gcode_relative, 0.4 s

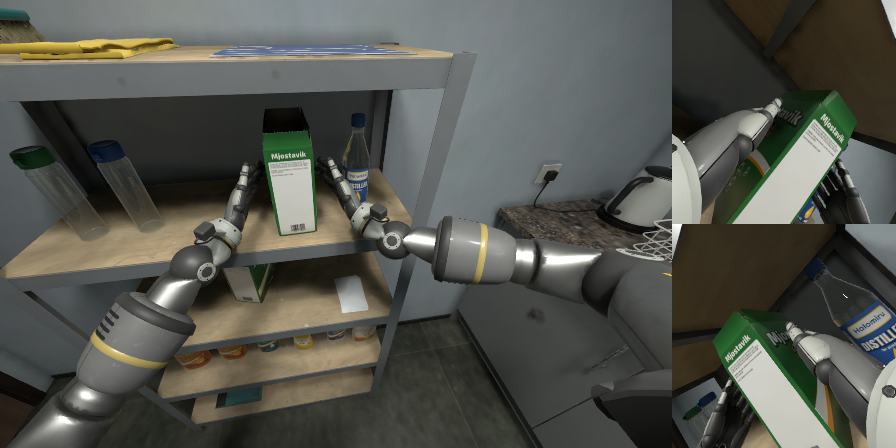R 571 -29 1271, 22 97 7, 92 -23 33, 13, tips 47 87 62, 21 114 88, 9 110 101, -10 106 95, -33 104 71. L 574 40 1273, 28 -95 10, -89 -30 -33, 9, tips 47 -87 62, 23 -109 92, 9 -110 102, -13 -115 88, -34 -103 71. Camera 127 -14 1527, 77 -12 -62, -16 -99 0

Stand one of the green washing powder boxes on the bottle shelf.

T1 G91 G1 X-81.7 Y-1.1 Z-19.7 A0.6 B-0.7 C0.5 S19.5
T1 M100 (index) 0.3 3.0 -3.4
T1 M100 (middle) -3.9 11.1 -7.3
T1 M100 (ring) -2.9 10.6 -9.7
T2 G91 G1 X-77.2 Y25.4 Z-15.8 A0.9 B1.0 C-2.3 S18.9
T2 M100 (index) 0.0 -7.2 -7.0
T2 M100 (middle) -4.1 -13.1 -9.0
T2 M100 (ring) 0.0 -3.4 -3.0
